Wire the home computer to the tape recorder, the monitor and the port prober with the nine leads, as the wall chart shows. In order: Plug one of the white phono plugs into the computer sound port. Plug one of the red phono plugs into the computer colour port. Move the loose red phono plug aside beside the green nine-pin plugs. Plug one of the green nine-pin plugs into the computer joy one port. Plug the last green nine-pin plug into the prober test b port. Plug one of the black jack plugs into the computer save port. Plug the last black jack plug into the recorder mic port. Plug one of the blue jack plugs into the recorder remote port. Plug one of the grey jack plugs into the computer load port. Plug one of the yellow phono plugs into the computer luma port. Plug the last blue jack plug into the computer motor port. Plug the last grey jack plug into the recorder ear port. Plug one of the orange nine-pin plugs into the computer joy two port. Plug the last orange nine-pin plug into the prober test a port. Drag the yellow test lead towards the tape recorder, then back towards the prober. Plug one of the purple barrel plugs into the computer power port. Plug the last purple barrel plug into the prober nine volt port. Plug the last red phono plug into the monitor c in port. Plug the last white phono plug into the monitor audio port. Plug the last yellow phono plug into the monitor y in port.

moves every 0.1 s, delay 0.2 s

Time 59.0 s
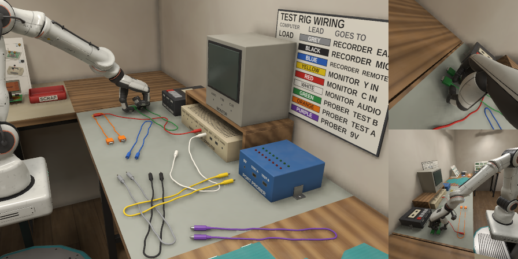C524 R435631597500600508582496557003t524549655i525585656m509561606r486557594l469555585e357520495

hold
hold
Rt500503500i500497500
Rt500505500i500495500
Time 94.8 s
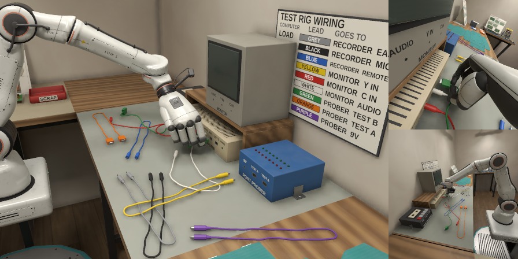C524 R502624496527596506537495407000t524552655i528572656m509564589r485561580l469559573e377524490

R501499499500501499500
hold
hold
hold
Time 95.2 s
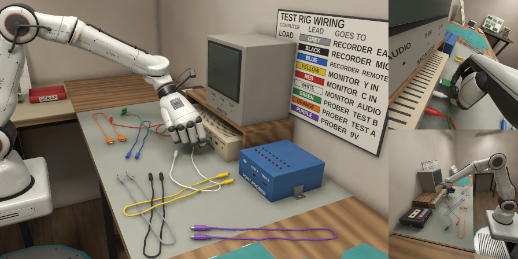C524 R502624495528596505535495406000t524552655i528572656m509564589r485561580l469559573e378525490

R500498500
R500497500
R501498500
R502499500
R502499500
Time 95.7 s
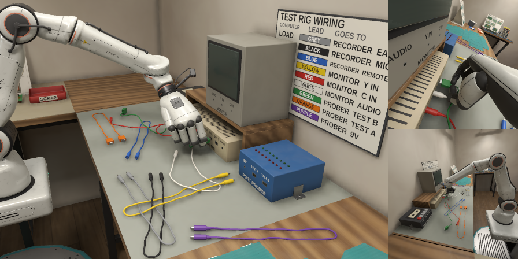C524 R503624495528596505535495406000t524552655i528572656m509564589r485561580l469559573e378525490

R502499501
R501500501
R501500501
R502500501
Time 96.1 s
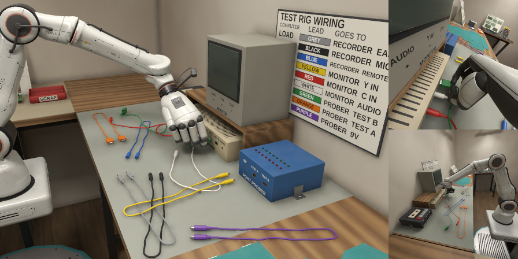C524 R503624495528596505535495406000t523552655i528572656m509564589r485561580l469559573e379525491

hold
hold
hold
hold
R500500500
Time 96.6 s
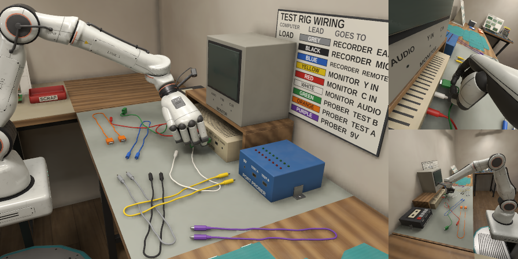C524 R503624495528596505535495406000t522552655i528572656m509564589r485561580l469559573e379525491

R498499499
R498499500500503500500
R498499500500505500500
R499499501500504500500t502507497i500494497
R500499501t502505498i500496498m500499503r500499502l501499502
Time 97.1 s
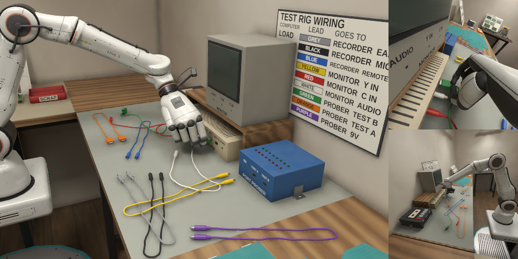C524 R503624495529596504532495405000t523552655i528572656m509564589r485561580l469559573e379525491

R501499501m500498505r500499504l501499503
R502499501500501500500m500498505r500499504l501499504
R502500501m500499504r500499503l501499503
R502500502
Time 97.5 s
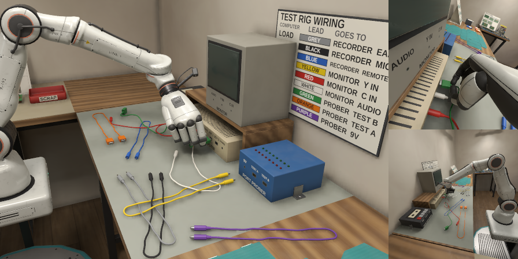C524 R503623496529596504530495405000t522552655i527572657m509562594r485559584l469558576e380526491

hold
R503499502
hold
hold
R502500501
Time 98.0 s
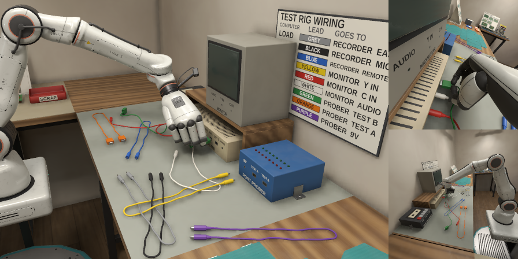C524 R503624496529596504530495405000t521552655i527573657m509562596r485559585l469557578e380526492

hold
Rm500500501r500500501l501500501
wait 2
R500499500
R499499499
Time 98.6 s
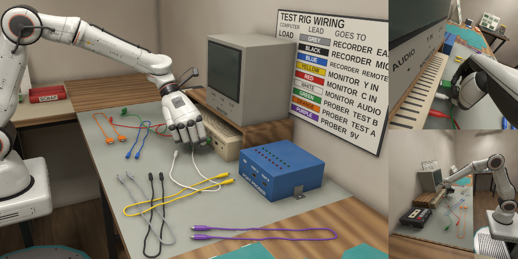C524 R503624496529596504530495405000t521552655i527573657m509562597r486559586l470557579e380526492

R498497499497501500500
R499496499495501499500
R500497499496500498500
hold
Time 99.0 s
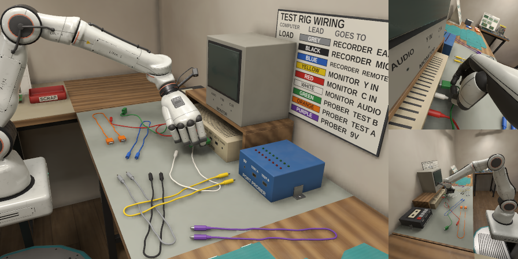C524 R503623495529596502530492405000t521552655i527572657m509562597r486559586l470557579e380526492

hold
hold
hold
R499499499
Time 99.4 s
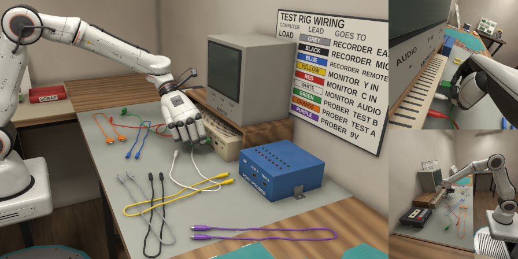C524 R503623495531595499530490405000t522552655i527572657m509562597r486559587l470557579e380526492

R498499499499500500500
R499497499496498498500
R500496500493496496500
Rm500500499r500500499l500501499
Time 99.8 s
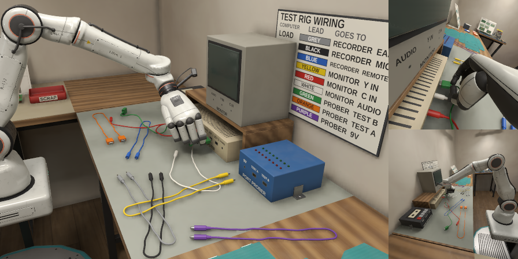C524 R503622495531595498530488405000t522552655i527572657m509562597r486559587l470557579e379526492

R499499500498499499500
hold
R499499499m500501498r500501498l501500498
Rm500501497r500501497
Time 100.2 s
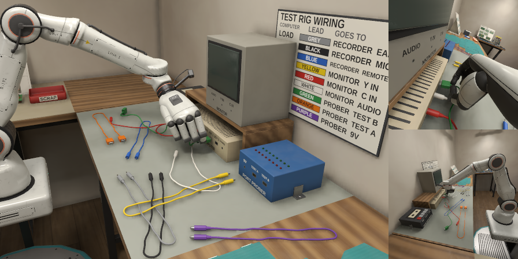C524 R503622495534594494533482407000t522552655i527572657m509562596r486559586l469558578e379525493

Rl501501498
Rm500500498
hold
hold
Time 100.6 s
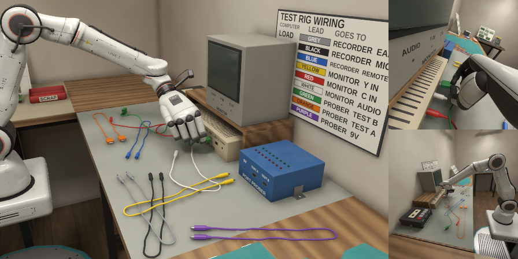C524 R503622495534594494533482407000t522552655i527572657m510563593r486560583l469558575e379525493

R500499499500498500500
R500499499500496500500
R500499499500496500500
R500499500
R501499501500499500500
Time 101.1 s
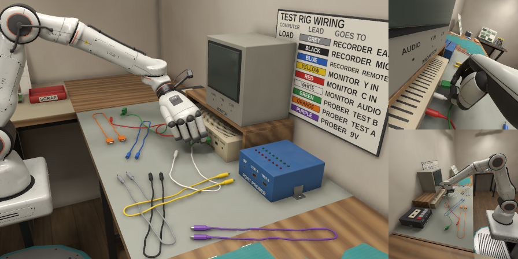C524 R504622495534594495536482409000t522552655i527572657m510563593r486560583l469558575e378525492

hold
R501499500
R501499500r500500499l500500499
R502500501
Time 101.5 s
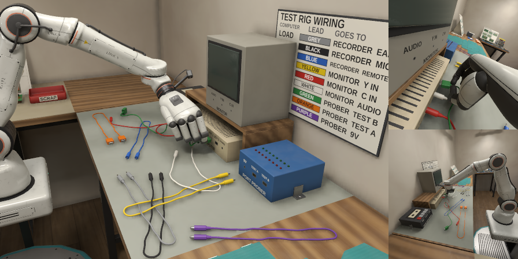C524 R504622495534594495538482409000t522552655i527572657m510563593r486560583l469558575e378525492

Rm500500501l501500500
R502500501r500500501l501499501
R502500502500501500500m500500502r500499502l501499502
Rm500499503r500499503l501499502
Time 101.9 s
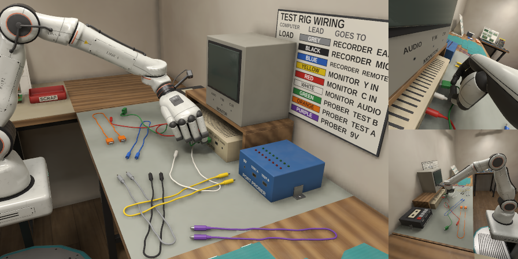C524 R504622495534594495538482409000t522552655i527572657m510563593r486560583l469558575e378525492

Rl501500502
Rm499500502r500500502
Rl500500501
hold
hold
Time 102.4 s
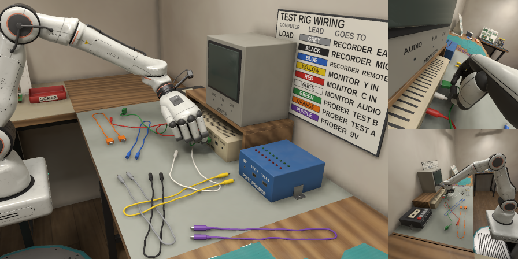C524 R504622495534594495537482409000t522552655i527573657m509562597r486559586l469557578e378525492

R499500500
R496499498
R492497494501500501500
R491495489502500503500
R495494482505501507500m500500498r499500498l501500498
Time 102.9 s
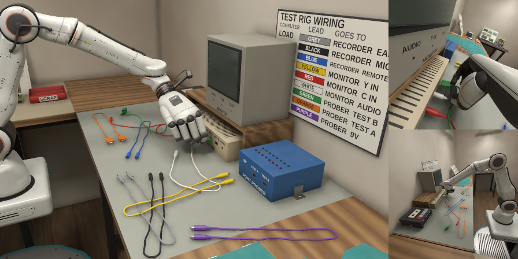C524 R503621494533594496537483409000t522552655i527572657m509562597r486559586l469557578e377524491

R502497476508502512500m500500497r499501497l501501498
R507504474511502514500l500501498
R508513476511501515500m500501498r500501498
R505517483510501513500r500500499
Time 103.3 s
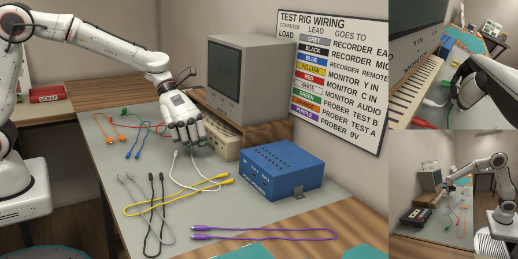C524 R502621486519598506537498407000t522552655i527572657m509562594r485559584l469558576e379525488

R503516491508501510500m500500501
R500514497505501506500r500500501l501499501
R498512501502500503500m500499502r500500502
Rr500500501
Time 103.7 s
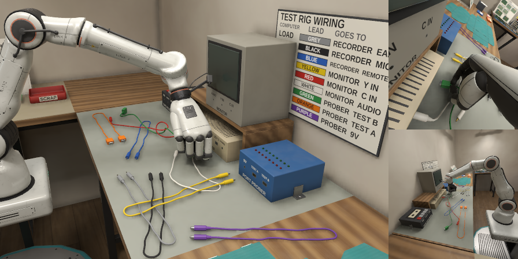C524 R503629482503598518534516407000t522552655i527572657m509563594r486559583l469558576e387529485

R498502501m500500499r500500499l501501499
hold
hold
Rm500500501r500500501l500500501
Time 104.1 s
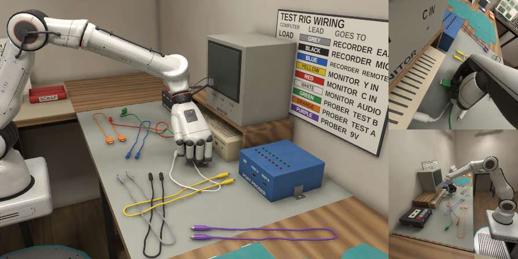C524 R503630482503598518534516407000t523552655i528572656m509562594r486559584l470558576e388529485

Rm500500502
R499501500499500500500r500499502l501499502
R499501501496500499500m500500502
R498502503493501498500
R497504504492501497500r500500501
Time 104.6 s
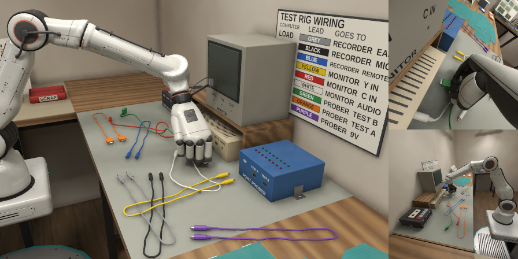C524 R503630482503599516534514407000t523552655i528572656m509562596r486559586l470557577e388529486

R497504504493500497500
R498503503495500499500
R498503503498500500500
hold
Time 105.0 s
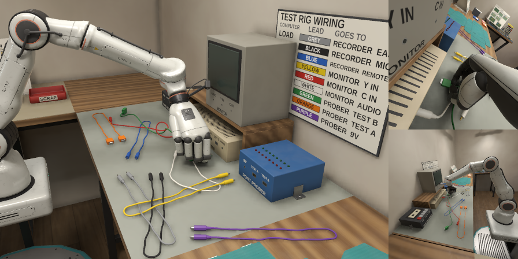C524 R502631483507600507534504406000t523552655i528572656m509562597r486559586l470557578e387529488

R498503502
hold
hold
R499500501
